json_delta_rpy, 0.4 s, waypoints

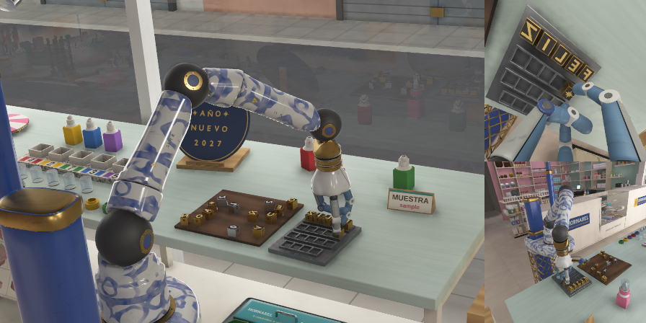R 503 -275 50, 6 -2 -100, -6 -100 2, 35, tips 0 28 103, 19 11 146, -23 13 147. Base. Camera -1085 -830 938, 83 41 -39, 41 -91 -9

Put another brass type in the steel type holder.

{"arm": {"position": {"x": 2.1, "y": 48.2, "z": 19.2}, "rotation": {"roll": 0.2, "pitch": 0.4, "yaw": 10.9}, "thumb": {"thumb_x": 0.0, "thumb_y": 0.3, "thumb_z": -0.9}, "index": {"index_x": 0.1, "index_y": -0.1, "index_z": -0.1}, "middle": {"middle_x": -0.7, "middle_y": -0.4, "middle_z": 0.0}}, "base": {"forward": 0.7, "left": 0.0, "turn_left": 0.0}}
